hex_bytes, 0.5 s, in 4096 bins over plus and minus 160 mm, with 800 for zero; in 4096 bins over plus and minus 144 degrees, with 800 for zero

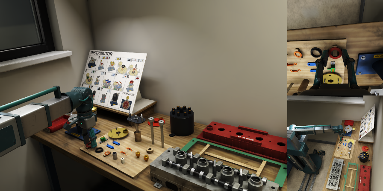R -288 555 961, 0 100 0, -75 0 67, 41. Base. Camera 587, -3 34 94, 100 8 0

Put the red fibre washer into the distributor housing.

7F48276F0800800800AAD800800800
